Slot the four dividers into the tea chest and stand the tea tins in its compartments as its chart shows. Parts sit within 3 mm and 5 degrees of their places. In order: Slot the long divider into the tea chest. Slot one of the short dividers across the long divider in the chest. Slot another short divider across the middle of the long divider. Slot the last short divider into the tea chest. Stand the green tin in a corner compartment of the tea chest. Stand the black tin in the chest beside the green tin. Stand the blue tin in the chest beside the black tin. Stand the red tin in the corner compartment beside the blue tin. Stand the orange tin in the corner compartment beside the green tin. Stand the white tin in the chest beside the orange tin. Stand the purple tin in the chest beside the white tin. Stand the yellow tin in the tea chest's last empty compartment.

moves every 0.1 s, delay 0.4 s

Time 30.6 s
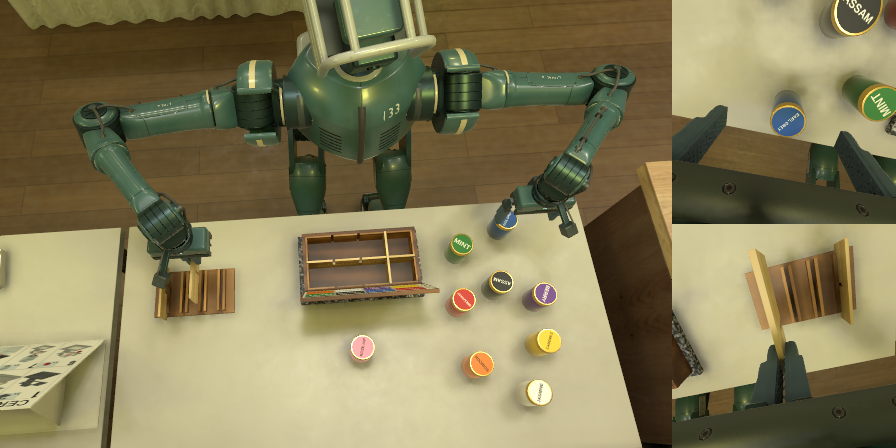C569 R423751324500600497400499496004e377716384 L601758349500600500400500495110e643721408

R551501508e523476473
R551500508e527476472
R551500508499500499500e532478471
R551501508e535479472
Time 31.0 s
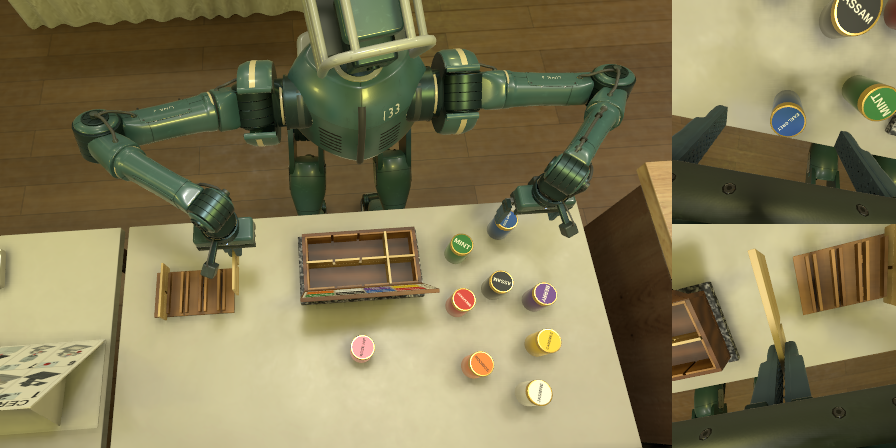C569 R445749328500600497400500495004e383706373 L601758349500600500400500495110e643721408

R552501507e539480473
R552501507499500499500e543482475
R551503507e545485477
R551506508e547488479
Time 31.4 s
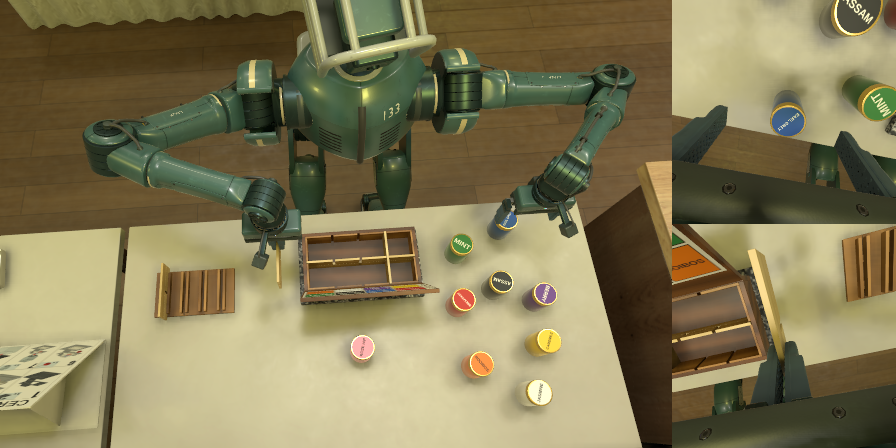C569 R468749331500600496400499495004e396695360 L601758349500600500400500495110e643721408

R550510507e547492481
R545519506499499499500e545498483
R538527505
R523528503499500499500
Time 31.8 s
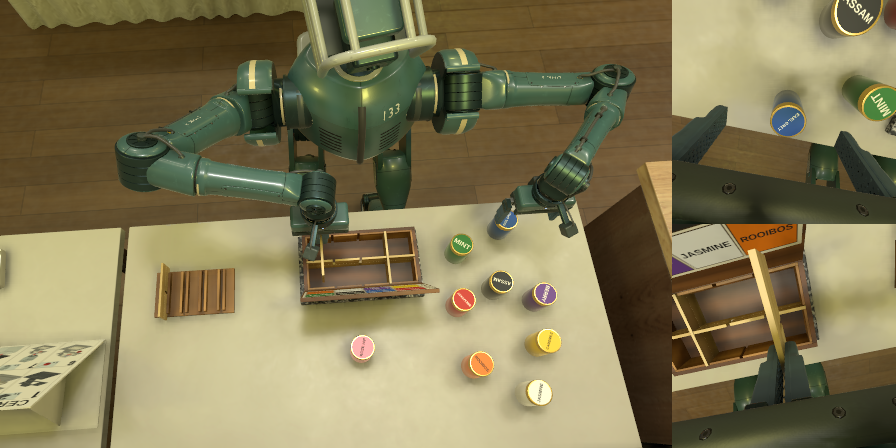C569 R491750334500600495400499495004e415687349 L601758349500600500400500495110e643721408

R508524501
R501516500
R500508500
hold
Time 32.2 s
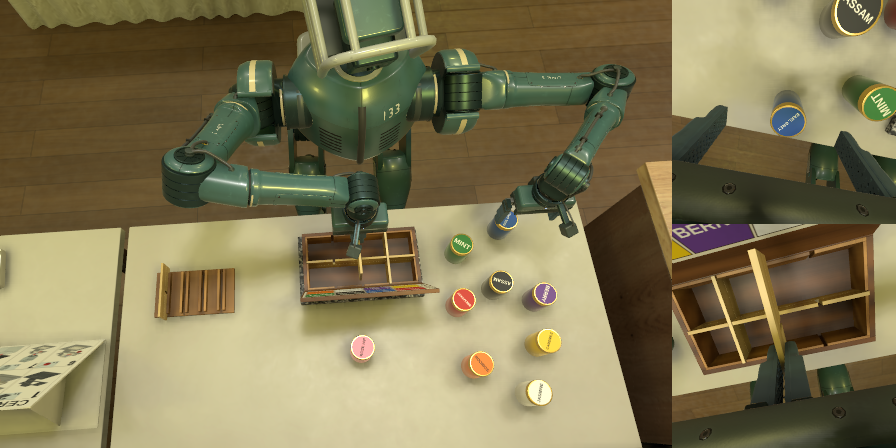C569 R509759337500600494400500494004e435686340 L602758349500600500400500495110e643722408

hold
hold
R500505499
R500509498
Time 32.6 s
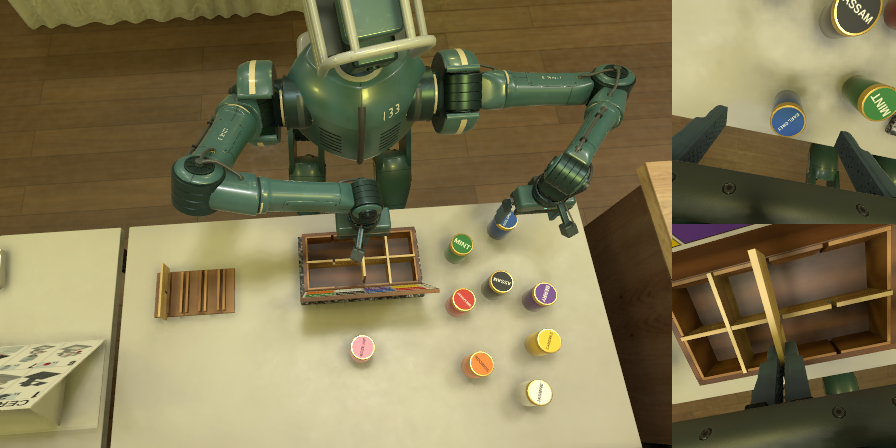C569 R510765337501600493400500495004e438688338 L602758349500600500400500495110e643722408

R500508499
R500506500
R500505500
R500505500
R500504501
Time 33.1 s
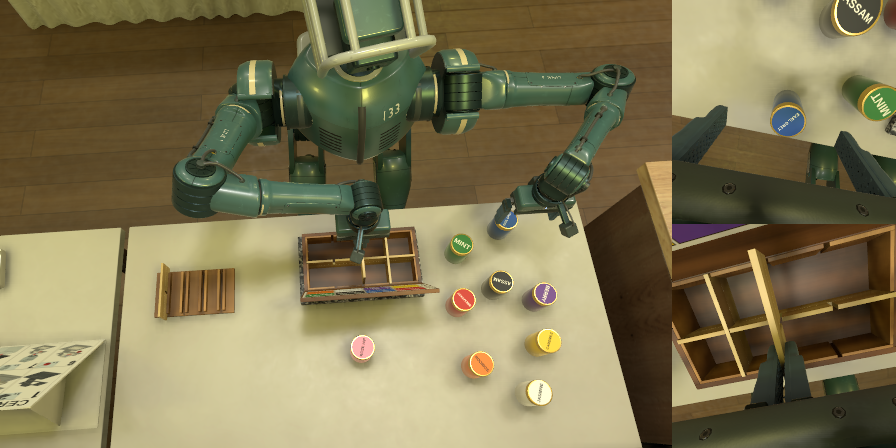C569 R510767336501600493400500495004e438690337 L602758349500600500400500495110e643722408

R500502502501501500500
R500501501503501500500
R500502499504500500500
R500502499504499500500
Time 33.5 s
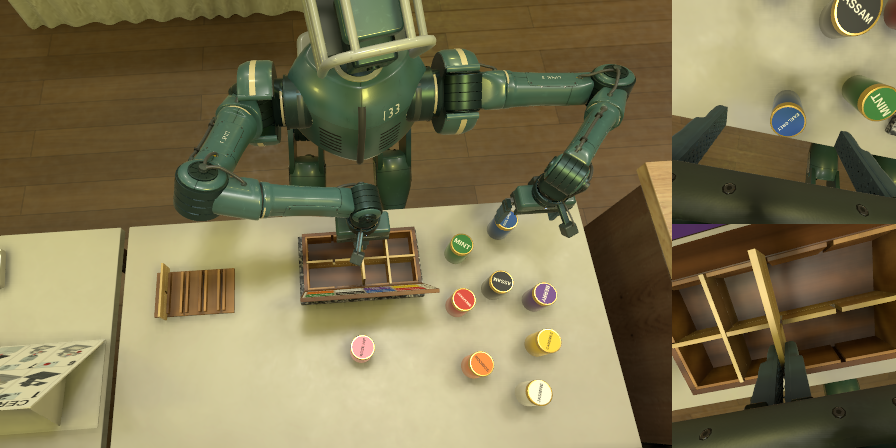C569 R510770336501600493400500494004e439691337 L602758349500600500400500495110e643722408

R500500499503500501500
R500500499
hold
hold
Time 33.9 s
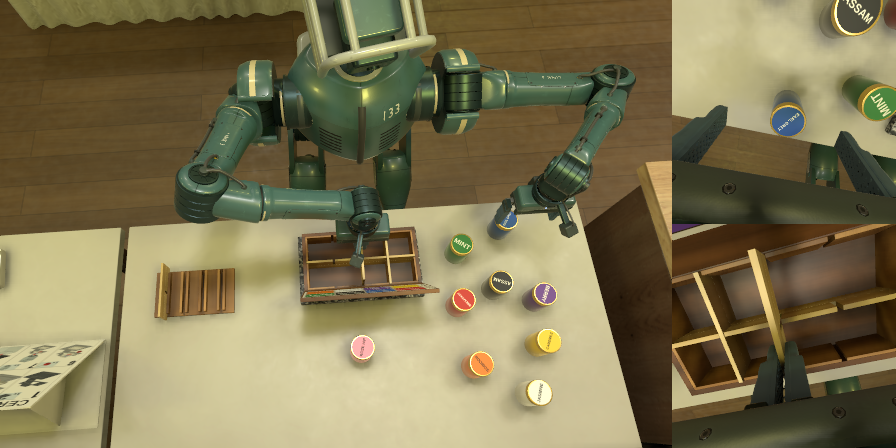C569 R510771337501600497400501495004e439692336 L601758349500600500400500495110e643722408

hold
R500507500e500500499
R500514500e503503498
R500517500e503507496
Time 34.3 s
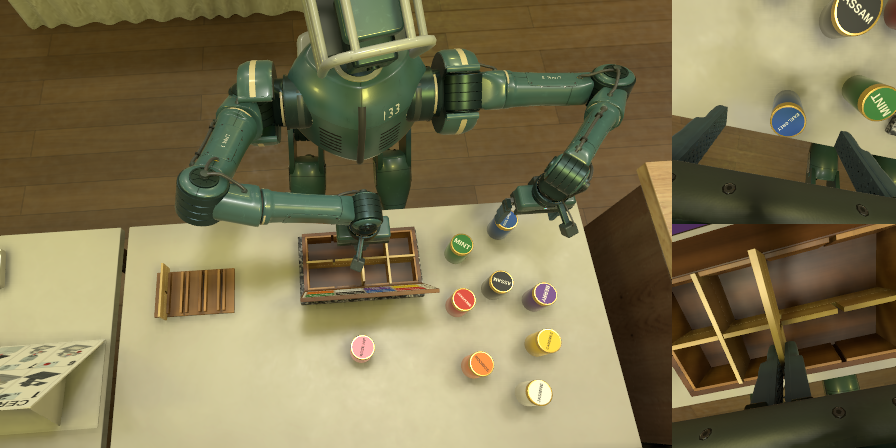C569 R510771336500600500400500495004e439693335 L601758349500600500400500495110e643722408

R500517500e503507496
R500515500
R500513500
R500508500
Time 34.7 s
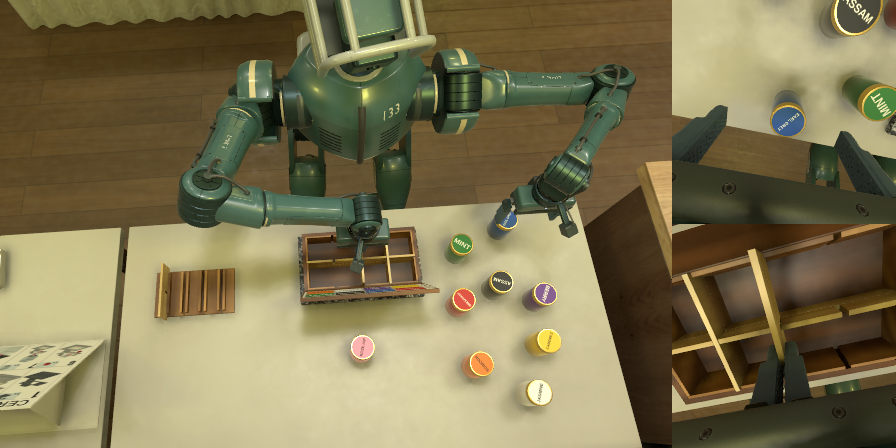C569 R510775336500600500400500495004e440694335 L601758349500600500400500495110e643722408

hold
hold
R500500500
hold
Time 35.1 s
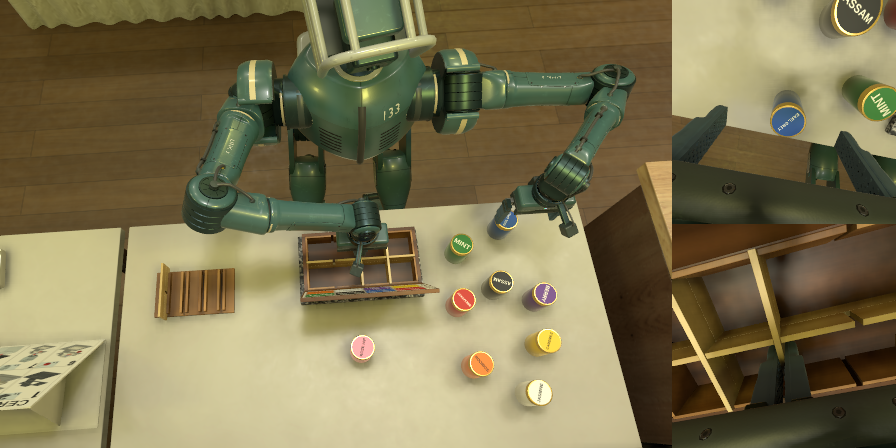C569 R510781336500600500400500495004e441697333 L602758349500600500400500495110e643721408

hold
hold
R500500500500500500514
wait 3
R500495500
R500481500
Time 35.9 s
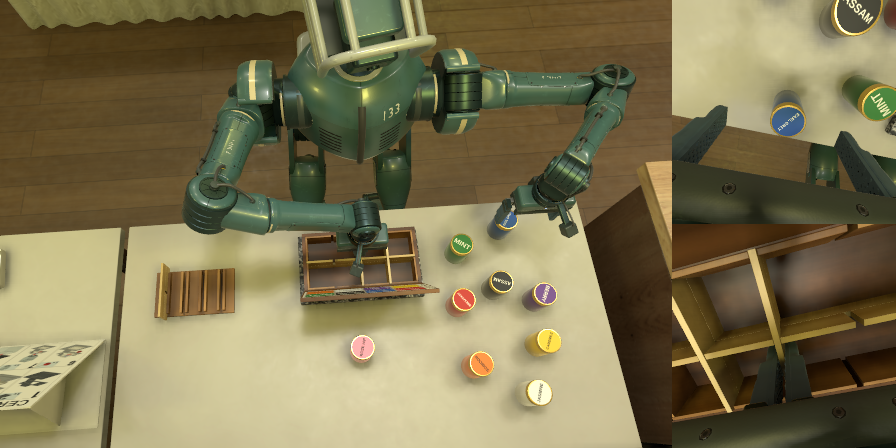C569 R510781336500600500400500495009e441697333 L602758349500600500400500495110e643721408

R493472499500500500504
R475474496
R459481494500500500505
R452489493e450498518
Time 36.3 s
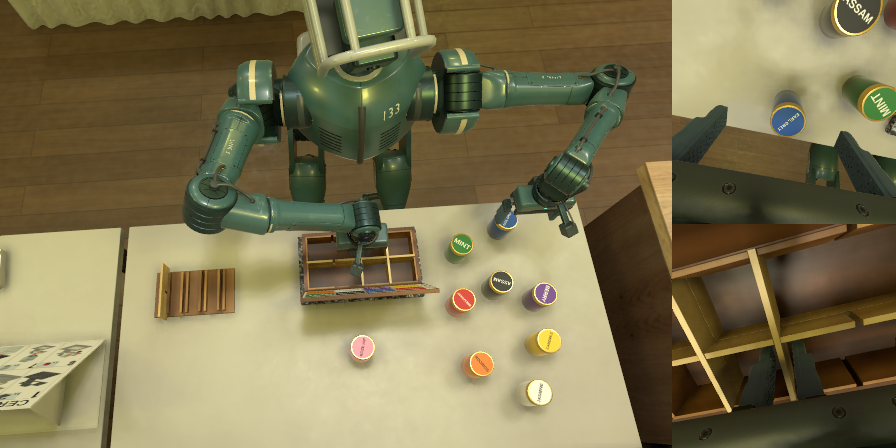C569 R510781336500600500400500495018e441697333 L602758349500600500400500495110e643721408

R450495493500500500503e450502521
R449498493e451507524
R449499492e453511526
R449500492e456514529
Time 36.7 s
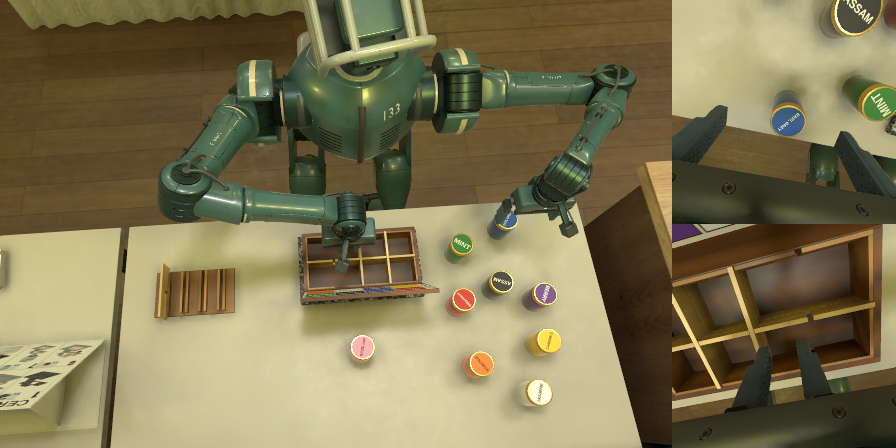C569 R500770335500600500400500495027e428693338 L602758349500600500400500495110e643721408

R449501492e459516531
R450501492e462518533
R449500492e466519535
R449500492e470520535
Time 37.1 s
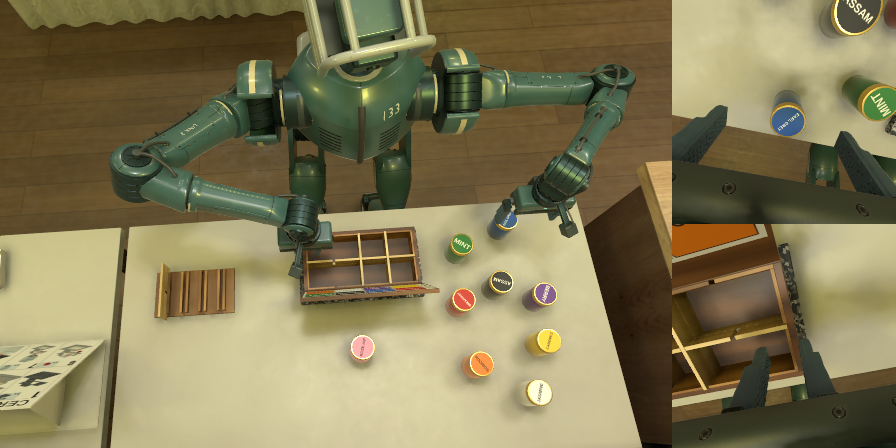C569 R477768332501600500400501495030e406696349 L601758349500600500400500495110e643721408

R449501492e475520534
R449501492
R448500492
R448500491
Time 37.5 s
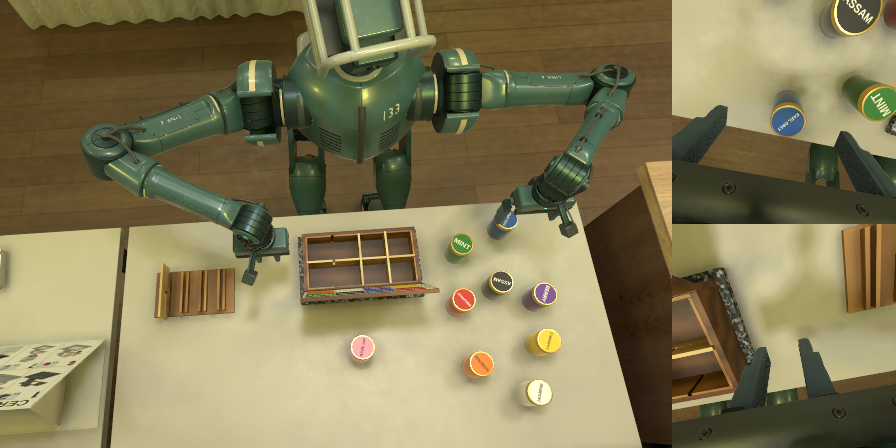C569 R455769329501600500400501495030e389704365 L601758349500600500400500495110e643722408

R449501491
R449501491
R449503491
R449506491
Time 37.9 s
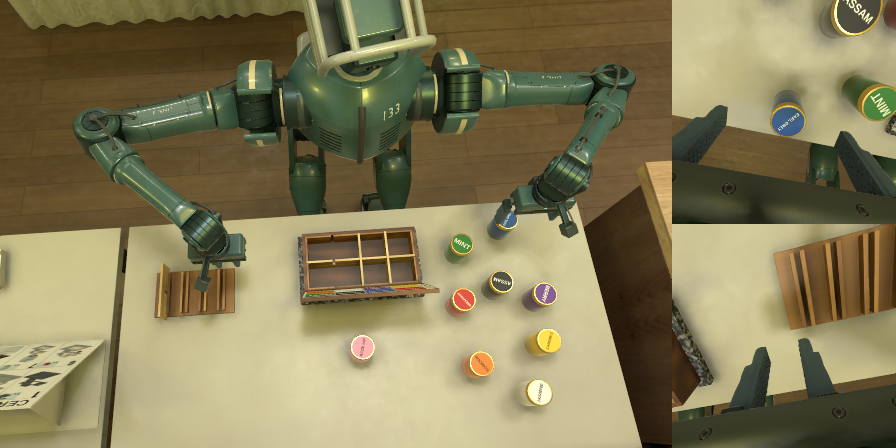C569 R432769326501600500400501495030e379714380 L602758349500600500400500495110e643721408

R454509492
R466513494
R479513496
R491508498
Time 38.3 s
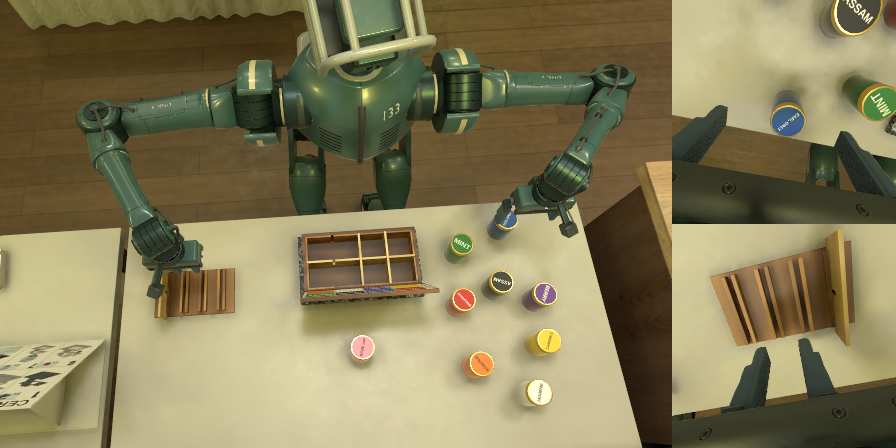C569 R409770324501600500400501495030e375722390 L601758349500600500400500495110e643721408

hold
hold
hold
hold
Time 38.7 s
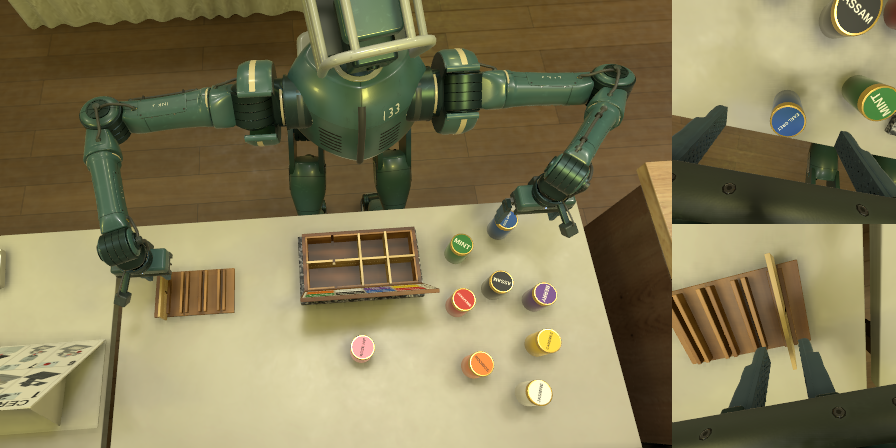C569 R393775321500600500400500495030e375725394 L601758349500600500400500495110e643721408

R500511501
R500521501500500500492
R500524501
R500521500
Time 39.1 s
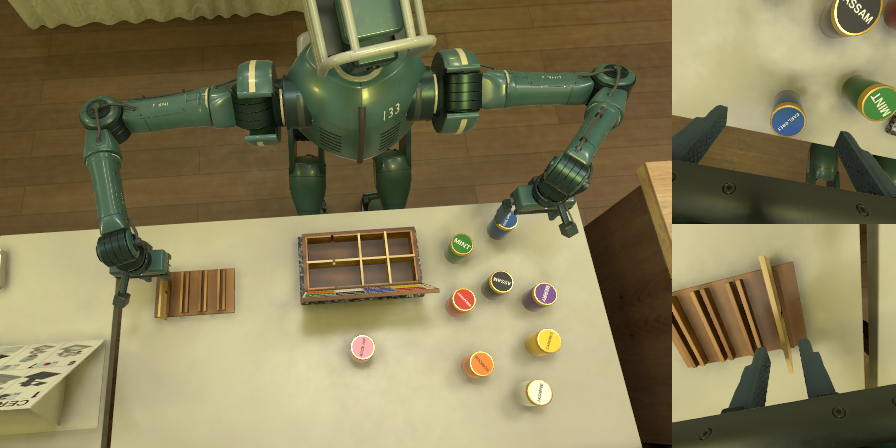C569 R393776321500600500400500495030e375725394 L601758349500600500400500495110e643721408

R500512500
hold
hold
R500500500500500500478
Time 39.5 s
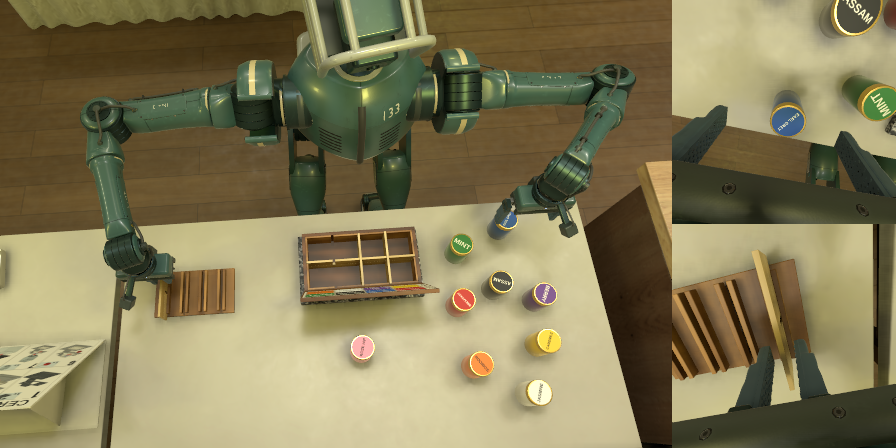C569 R393784322500600500400500495022e375726394 L601758349500600500400500495110e643721408

hold
hold
hold
hold
hold
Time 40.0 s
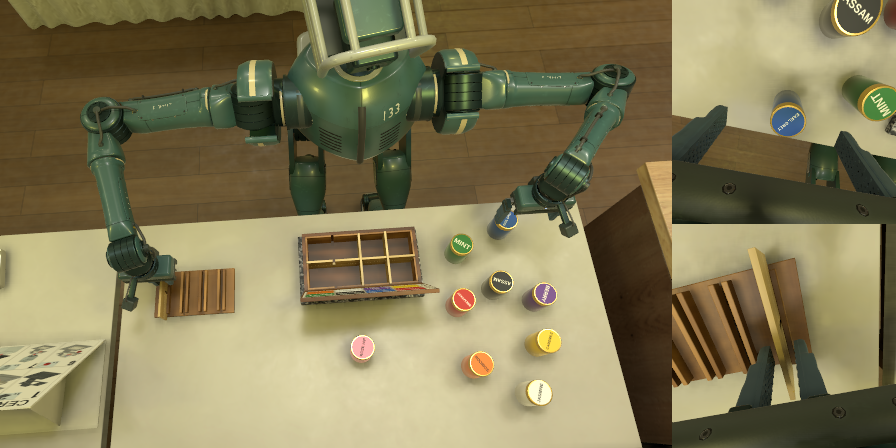C569 R393786322500600500400500495017e375726394 L601758349500600500400500495110e643721408

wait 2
R500484500
R501467500
R503455500
R506450500499500500500
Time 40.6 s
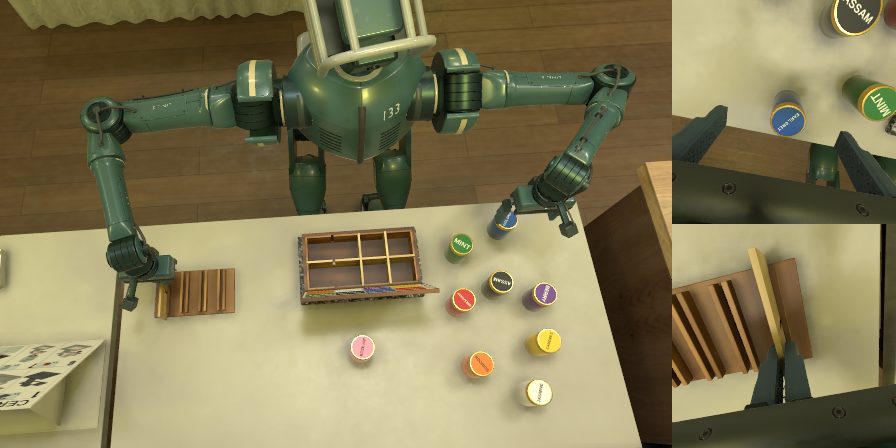C569 R393786322500600500400500495004e375726394 L601758349500600500400500495110e643721408

R515450502
R525456504
R537472506500500500500
R547488508e504487488
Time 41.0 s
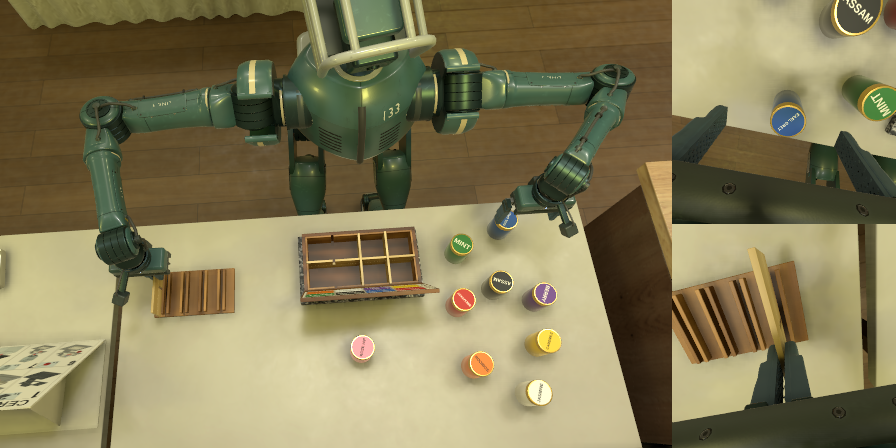C569 R394770321500600499400500495004e375725394 L601758349500600500400500495110e643721408

R552496509499500500500e504486487
R553499509e506483484
R553502509
R554501509
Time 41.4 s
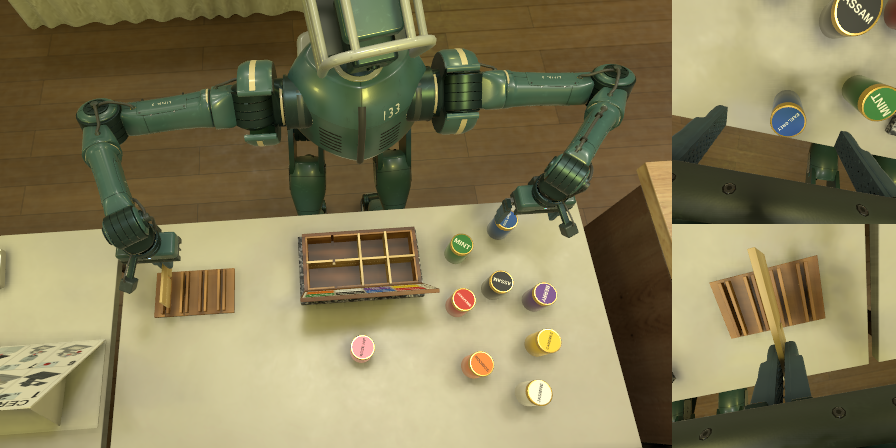C569 R407755323500600498400500495004e376721390 L602758349500600500400500495110e643721408

R554501509499500498500
R554501508
R554501508499499499500e523474469
R554501509e529472468
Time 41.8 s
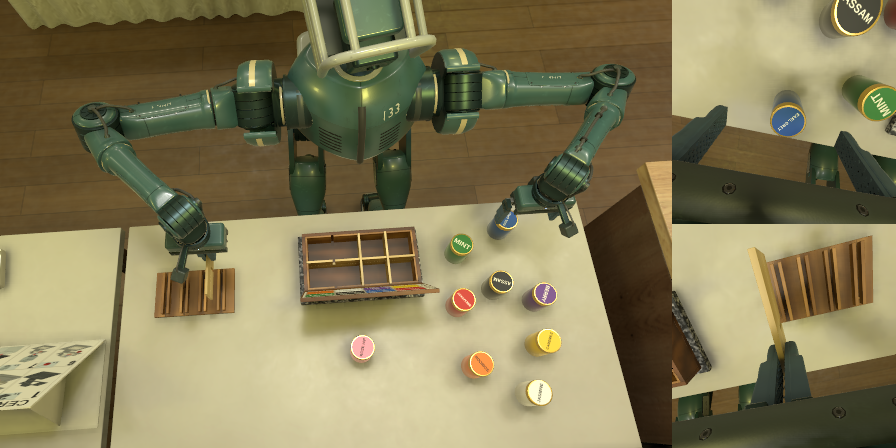C569 R431754327499600497400499495004e378713382 L601758349500600500400500495110e643721408

R554500509499500499500e533475467
R554500508e537477467
R554501508e542478469
R554503508499500499500e545481471
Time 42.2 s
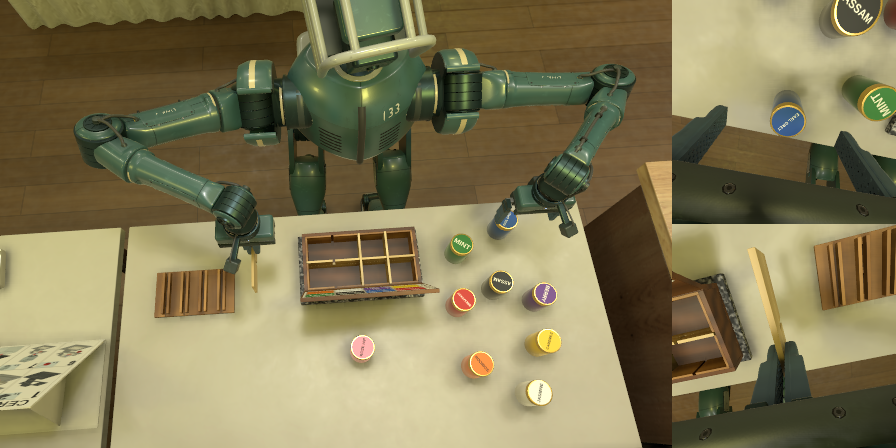C569 R454754330500600496400499494004e386703369 L601758349500600500400500495110e643721408

R552509508e546487473
R546517507e544493475
R530523504e529501482
R513524501
